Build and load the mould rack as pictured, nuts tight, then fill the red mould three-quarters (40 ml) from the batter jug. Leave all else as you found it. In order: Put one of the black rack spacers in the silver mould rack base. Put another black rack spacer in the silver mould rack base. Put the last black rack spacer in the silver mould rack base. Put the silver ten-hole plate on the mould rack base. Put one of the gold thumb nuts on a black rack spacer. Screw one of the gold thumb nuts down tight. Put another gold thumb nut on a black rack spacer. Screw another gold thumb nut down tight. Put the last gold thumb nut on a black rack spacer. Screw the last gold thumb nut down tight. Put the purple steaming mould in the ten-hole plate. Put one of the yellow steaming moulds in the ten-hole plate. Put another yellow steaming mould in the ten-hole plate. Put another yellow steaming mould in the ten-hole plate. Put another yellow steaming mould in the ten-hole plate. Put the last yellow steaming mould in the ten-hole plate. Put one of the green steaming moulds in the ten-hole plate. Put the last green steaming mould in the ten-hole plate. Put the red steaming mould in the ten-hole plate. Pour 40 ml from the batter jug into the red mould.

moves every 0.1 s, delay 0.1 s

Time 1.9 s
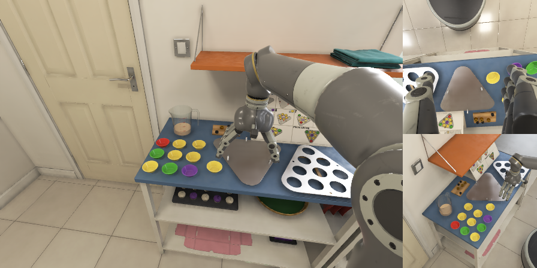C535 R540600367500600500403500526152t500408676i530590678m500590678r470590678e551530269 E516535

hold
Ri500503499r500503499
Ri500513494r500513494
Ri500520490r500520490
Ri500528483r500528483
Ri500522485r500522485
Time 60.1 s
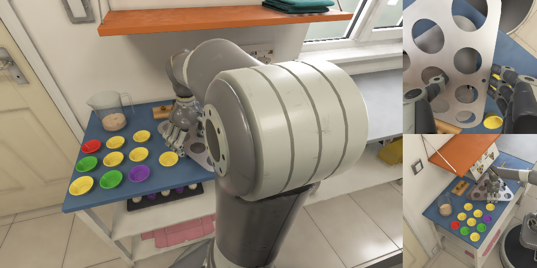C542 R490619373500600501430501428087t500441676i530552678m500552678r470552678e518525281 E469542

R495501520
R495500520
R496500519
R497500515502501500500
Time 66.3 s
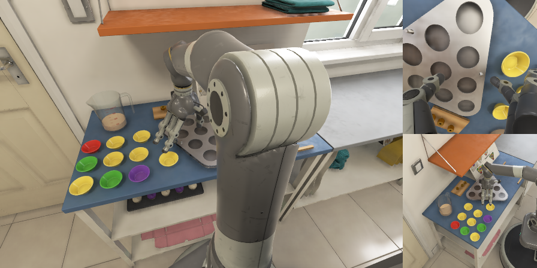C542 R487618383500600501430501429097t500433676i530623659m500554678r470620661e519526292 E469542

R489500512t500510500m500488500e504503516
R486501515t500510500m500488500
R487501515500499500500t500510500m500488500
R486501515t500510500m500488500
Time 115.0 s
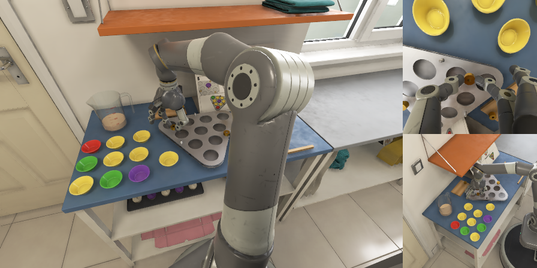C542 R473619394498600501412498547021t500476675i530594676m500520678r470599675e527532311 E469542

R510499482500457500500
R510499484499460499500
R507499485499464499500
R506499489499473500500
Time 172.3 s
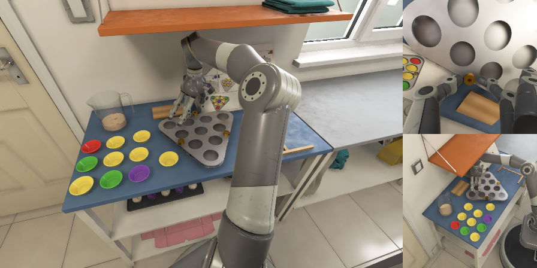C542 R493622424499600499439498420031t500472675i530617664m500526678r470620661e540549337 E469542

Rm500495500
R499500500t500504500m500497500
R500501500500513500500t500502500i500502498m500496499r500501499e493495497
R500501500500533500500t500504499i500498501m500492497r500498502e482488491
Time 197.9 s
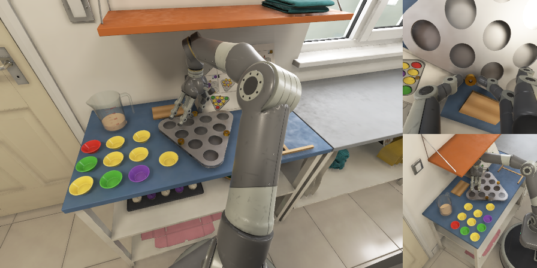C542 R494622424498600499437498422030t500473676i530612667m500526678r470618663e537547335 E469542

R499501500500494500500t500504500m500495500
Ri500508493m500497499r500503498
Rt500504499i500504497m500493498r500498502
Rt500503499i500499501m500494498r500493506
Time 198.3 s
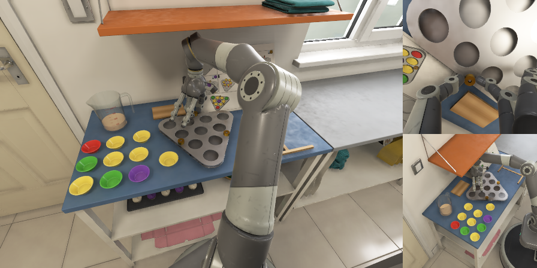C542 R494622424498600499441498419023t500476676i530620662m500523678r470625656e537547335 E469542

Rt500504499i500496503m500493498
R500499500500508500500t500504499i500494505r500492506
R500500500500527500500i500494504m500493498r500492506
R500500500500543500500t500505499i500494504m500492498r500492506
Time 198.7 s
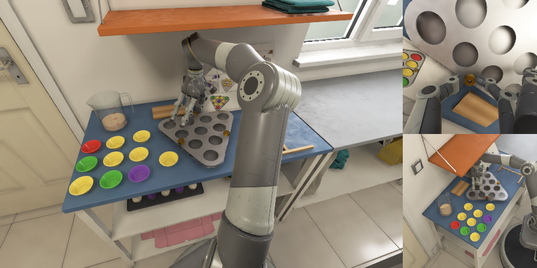C542 R494622423498600499433498426022t500477676i530616664m500522678r470616664e536547335 E469542

R500499501500549500500t500505498i500494504m500490497r500492505
R501500501500549500500t500506498i500492505m500488496r500492505e495497497
R501500501500549500500t500506498i500492505m500487496r500492505
R502500501500546500500t500504499i500495503m500490497r500495503
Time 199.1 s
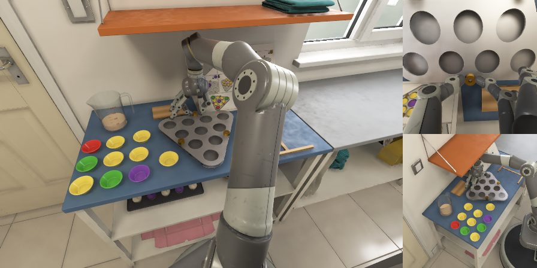C542 R494622423498600500400498500021t500478675i530606671m500523678r470605671e533544332 E469542

R502499501500528500500t500501500i500502499m500497499r500501499
Rt500499500i500506497m500501500r500505497
R502499502500501500500t500497500m500502500
R502499501500497500500t500496500m500502500
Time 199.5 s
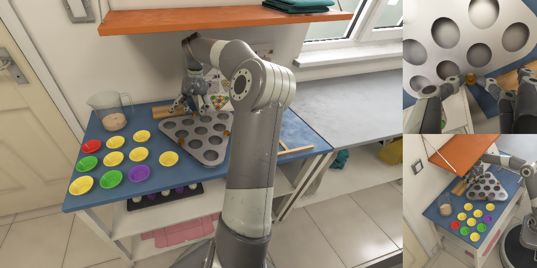C542 R494621424498600501403498525025t500477676i530610669m500525679r470607670e531544332 E469542

R501500500500479500500t500495500m500502500
R500500499500460500500i500501499m500502499
R500500499500452500500t500498500
R500500500500451500500t500499500i500503497r500504497e510505505
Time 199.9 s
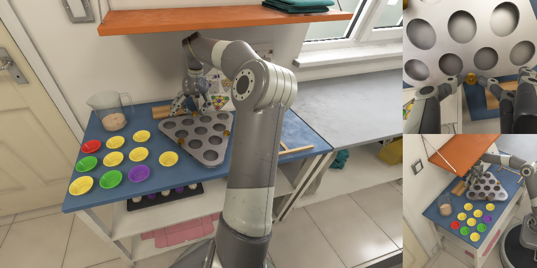C542 R494621423498600500403498475032t500472676i530611668m500528678r470608669e533545333 E469542

R500500500500451500500t500499500i500508494m500499500r500510493
R500501500500452500500t500501500i500513489r500516488
R499501500500466500500t500504500i500511491m500496500
R500501500500486500500m500495500
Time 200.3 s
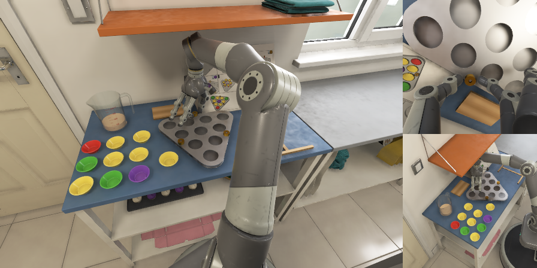C542 R494622424498600499436498423031t500472676i530620661m500527678r470621661e536547335 E469542

Rt500504500
Rt500503500m500496500
R500500500500516500500i500499501m500497499r500499500
R500500500500536500500t500505499i500494505m500492498r500496503
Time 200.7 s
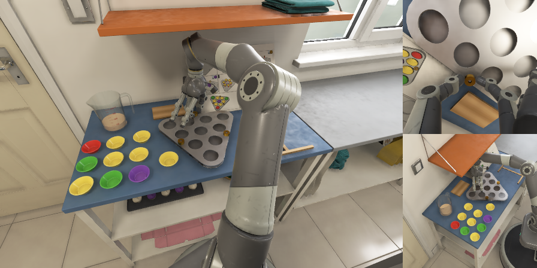C542 R494622423498600498434498425023t500476676i530624657m500523678r470624657e536547335 E469542

R499500501500547500500t500504499i500493506m500494498r500493506e495497496
R499500501500549500500i500492506m500492497r500492506
R500499501500549500500t500504498i500492506m500490497r500492506
R501499502501549500500t500505498i500492506m500489496r500492506
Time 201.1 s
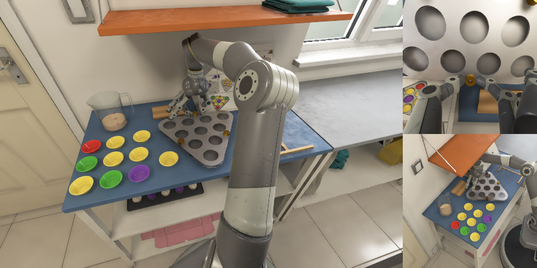C542 R494622423498600500401498489022t500478675i530615664m500523678r470615664e533545333 E469542

R502500502501539500500t500503499i500498502m500494498r500498501
R502499502500519500500t500500501i500504497m500499500r500504497
R503499502500505500500t500498500m500501500
R502499502t500497500m500502500
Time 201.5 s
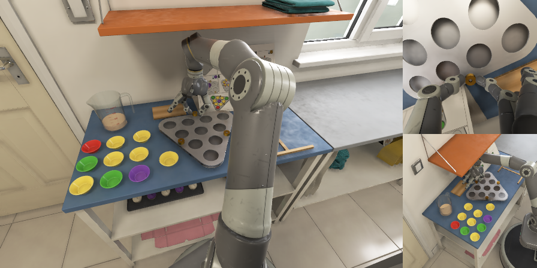C542 R494622423498600501403498525024t500477676i530615665m500525678r470616664e531543331 E469542

R501500501500490500500t500495500m500503500
R501500500500471500500e508504504
R501500500500456500500m500502499
R500500499500451500500
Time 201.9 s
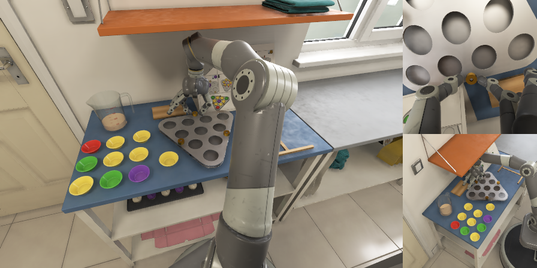C542 R494622424497600500400497496031t500473676i530617663m500528678r470617663e533544332 E469542

R499500500500451499500t500498500i500502499m500499500r500502499
R500500500501452499500i500504497r500504497
R500500500500456500500t500505500i500507494m500496500r500506495e508505504
R500501500500474500500t500505500m500495500
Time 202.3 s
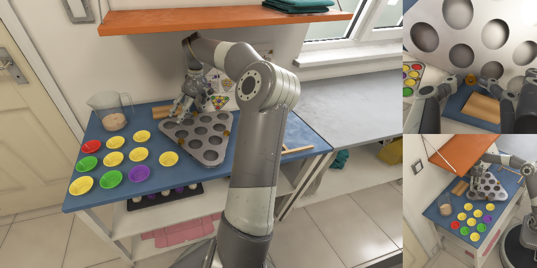C542 R494622424498600499435498424031t500472676i530620661m500527678r470621660e536547335 E469542

R500501500500492500500m500495500r500504497
Rt500503500m500495500
R500500500500506500500t500502499i500503497m500497499r500499500
R500500500500524500500t500505498i500500499m500493497r500496504
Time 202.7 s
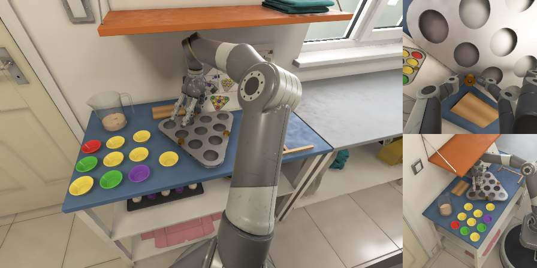C542 R494622423498600499440498420023t500476676i530621660m500522678r470625657e537547335 E469542

R500500500500541500500t500506498i500495504m500492497r500493506
R500499501500548500500t500506498i500493506m500490497r500492506
R500499501500549500500i500494505m500489496r500490508
R501499502500549500500i500495503r500493505e495497496
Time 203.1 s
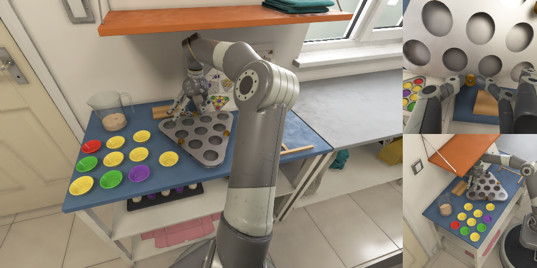C542 R494622423498600499405498469021t500478675i530614666m500523678r470614666e534545333 E469542

R501499502500547500500t500504499m500490497r500498501
R502499502501532500500t500502500i500501499m500496499r500502499
R503499502501512500500t500499500i500507495m500501500r500506496
R503499502t500498500m500502500
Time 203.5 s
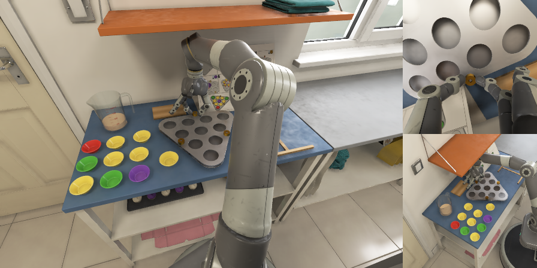C542 R494622423498600501403498525023t500478675i530607671m500524678r470608670e532544332 E469542

Rt500496500m500502500
R501500501500483500500t500496500m500502499
R500500500500463500500i500504497m500501499
R500500500500453500500
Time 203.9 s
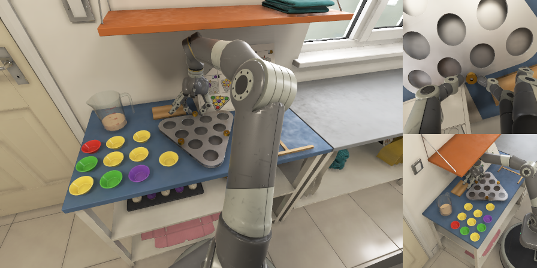C542 R494622424498600501400498506029t500475675i530610669m500527678r470613667e532544332 E469542

R500500499500451499500t500498500i500506496m500499500r500502498e509505505
R500500500500451500500t500498500i500507495r500505496
R500500500500452500500t500498500r500507495
R500500500500463500500t500504500i500511491m500496500r500512490
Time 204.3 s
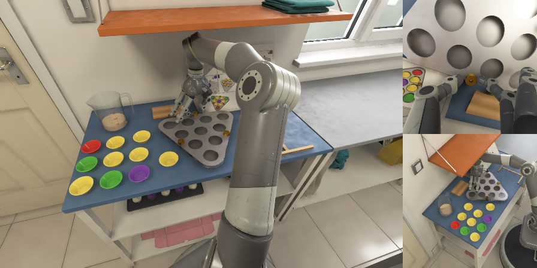C542 R494622424498600499423498437031t500473675i530615665m500527678r470613667e536546334 E469542

R500501500500482500500t500504500m500496500
Rm500496500
Rt500500501m500499500
R500500500500512500500t500501500i500501499m500496499r500499500
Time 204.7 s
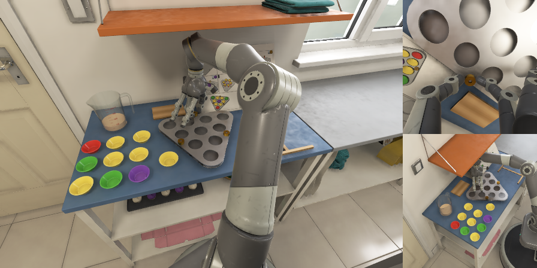C542 R494622424498600499441498419024t500476676i530623658m500523678r470624657e537547335 E469542

R500500500500532500500t500504498i500497503m500492497r500494505
R499500500500545500500t500506498i500492507m500490497r500493506e495497496
R499500501500549500500t500506498i500490508m500489497r500492506
R501500502500549500500i500491507m500490497r500492506
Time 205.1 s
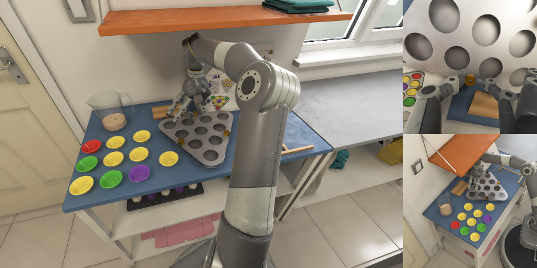C542 R494622423498600499409498458021t500478675i530619662m500522677r470619662e535546334 E469542

R501499502500549500500i500493505r500492506
R502499502501542500500t500502499i500497502m500493498r500497503
R502499502501524500500t500501500i500502498m500498500r500502498
Rt500499500i500505497m500501500r500504496
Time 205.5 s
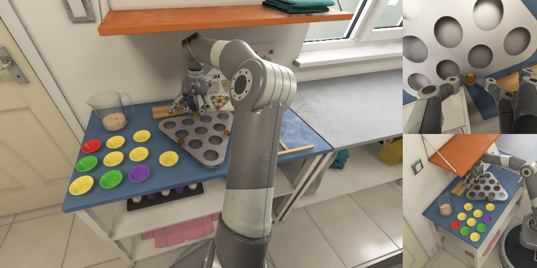C542 R494621423498600501403498524021t500478675i530611668m500523678r470612667e531543331 E469542

Rt500497500m500502499
Rt500496500m500502499r500503498
hold
hold
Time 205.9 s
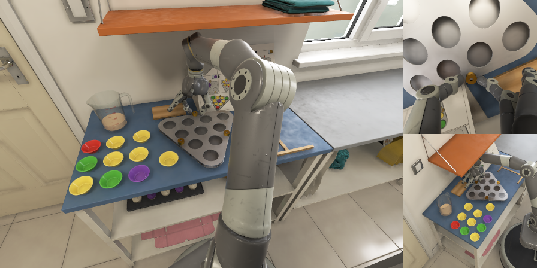C542 R494621424498600501403497525028t500475675i530615665m500527678r470616664e531543331 E469542

R500500500500479500500e506503504
R500500500500458499500
R501500500500452499500t500499500i500502499r500501499
R500500499500452500500t500498500i500503498m500499500r500503498
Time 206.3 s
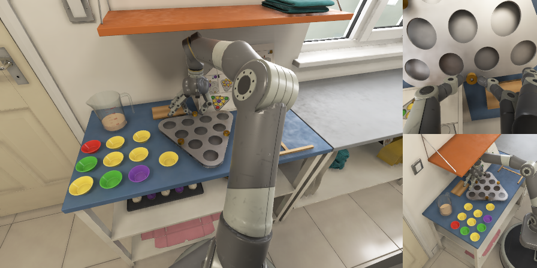C542 R494622424498600501401498484029t500474675i530615665m500527678r470616664e533545332 E469542

R501500500500451500500i500503497r500503497
R500500500500452500500t500499501i500507493r500508494e508507506
R499500500500467499500t500503501m500496500
R500501501500486499500t500503501i500506495
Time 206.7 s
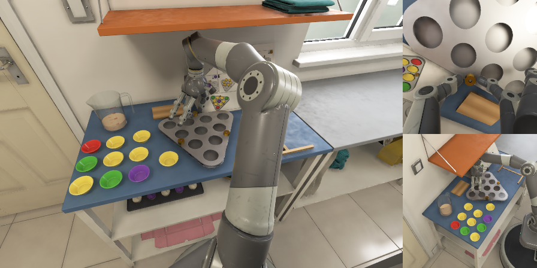C542 R494621423498600499436498423030t500473675i530620660m500526678r470622659e536546334 E469542

R499500500t500504500m500496500
R500500500500502500500t500503500m500496500
R501500500500516500500t500503499i500498502m500495499r500499501
R500500500500535500500t500509496i500494505m500485494r500494505
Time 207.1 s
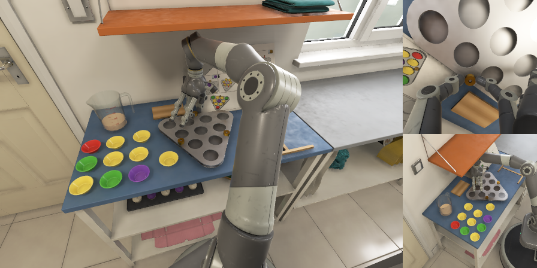C542 R494622424499600499433498426023t500477676i530625657m500523678r470625657e536547335 E469542

R500500500500546501500t500511496i500493506m500482493r500493506
R500500501500549501500t500511496i500492506m500479492r500493506
R501499502500549500500t500513495i500492506m500476490r500492506e495496497
R501500503500549500500t500515494i500492506m500472488r500492506
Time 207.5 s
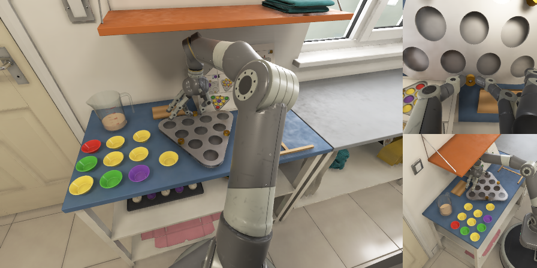C542 R494622423498600500401498489019t500480674i530616664m500522677r470616664e533545333 E469542

R502500503501540500500t500508497i500498502m500484494r500498502
R503499503501520500500t500501500i500504497m500499500r500504497
Rt500498500m500502500r500506496
Rt500497500m500502500
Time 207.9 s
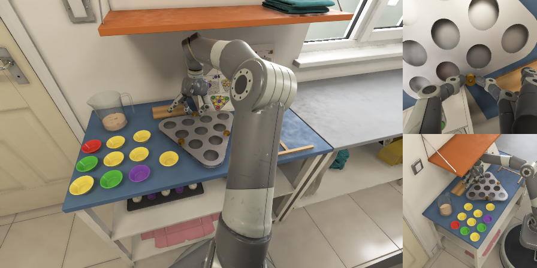C542 R494622423497600501403497525022t500479674i530616664m500524678r470617664e532544331 E469542

R502500502500491499500t500496500m500501499
R501500501500471499500
R500500500500456500500
R500500499500452500500r500502498e510505504
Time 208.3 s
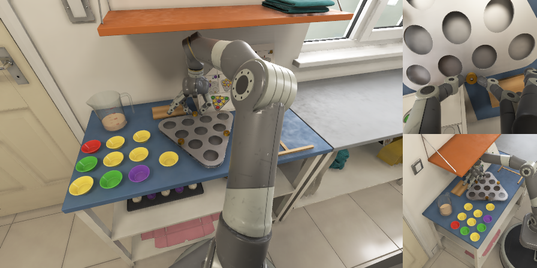C542 R494621424498600500401498486027t500476675i530617663m500527677r470616664e533545333 E469542

R500500500500452500500
R500500500500452500500
R500500500500456500500t500502501i500507494m500502501r500510492
R500501500500474500500
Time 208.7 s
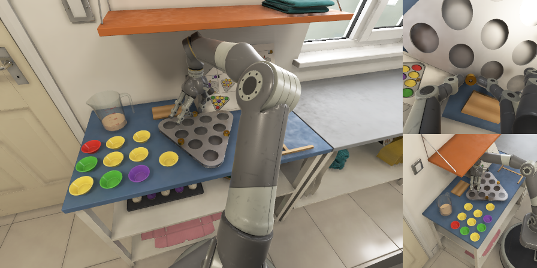C542 R494622424498600499434498425027t500476675i530618662m500526677r470615665e536547335 E469542

R500501500500492500500t500499501
Rt500503499i500501500m500491498r500504497
R500500500500506500500t500509497i500493505m500481495r500498502
R500500500500524500500t500516494i500493506m500473490r500493505
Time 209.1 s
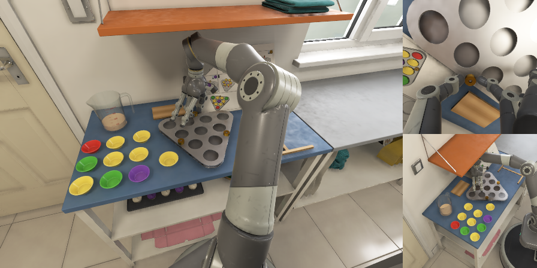C542 R494622424498600499439498421023t500477675i530624658m500524677r470623659e537547335 E469542

R500500500500540500500t500518493i500492506m500472488r500492506e497496496
R500500501500547500500i500492506r500492506
R500501502500549500500t500517493i500492506m500471487r500492505
R500501502500549500500t500516494i500492505m500471488r500492505
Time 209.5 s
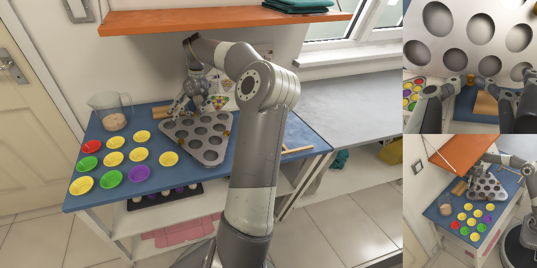C542 R494621423497600500403497477011t500483673i530612667m500518675r470612667e534545333 E469542

R502503503500548500500t500509497i500494504m500482494r500494504
R504504503500533500500t500499501i500500499m500495498r500501500
R504504503t500494502i500505497m500503501r500505497e502501500
R504504503501502499500t500492502m500505501
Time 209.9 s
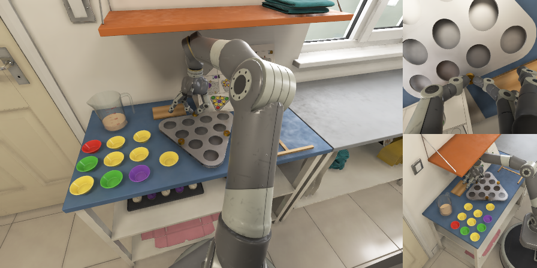C542 R493621423497600501403497524006t500487672i530608669m500517676r470609669e531543332 E469542

Rt500491502m500506501
R502504502500484499500t500492502
R502504501500463499500m500504501
R501504500500453500500m500504501
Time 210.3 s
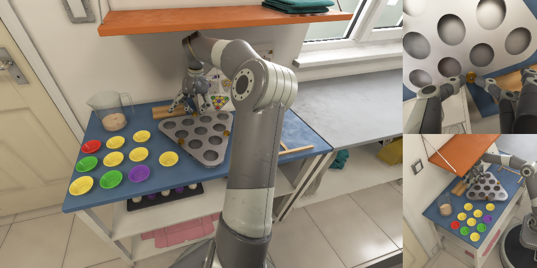C542 R494621424498600501400498498019t500479674i530613666m500521675r470613667e533544332 E469542

R501504499499451499500m500504501
R500503499500451499500t500499500e508507507
R500501500500451499500m500501501
R501500500500463499500t500499501i500511491m500500501r500512491
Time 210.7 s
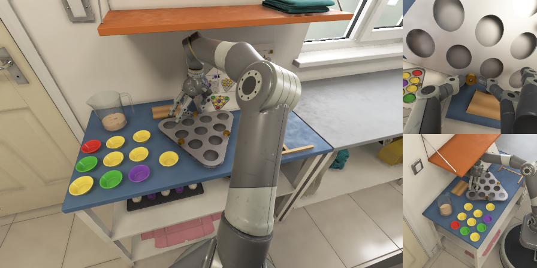C542 R494621424498600499428498430024t500478674i530613666m500525676r470613667e536547334 E469542

R500501500500483500500t500507499i500506495m500487497r500507495
R500501499t500499502i500510492m500500502r500510492
Rt500497501m500502501
R500501500500512500500t500505499i500501500m500492498r500502498
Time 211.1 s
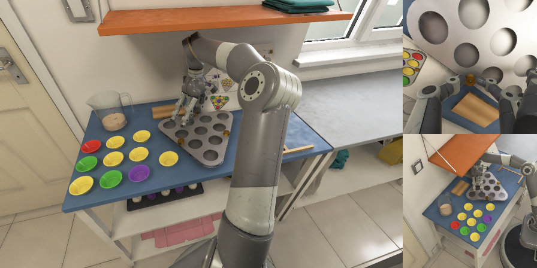C542 R494622424498600499440498420023t500478675i530623658m500524678r470622659e537547335 E469542

R500500500500531500500t500513495i500493506m500478491r500497503
R500499501500544500500t500520492m500470487r500492506
R500500501500548500500i500492506r500491507e495496497
R500500502500549500500i500492506m500470487r500492506
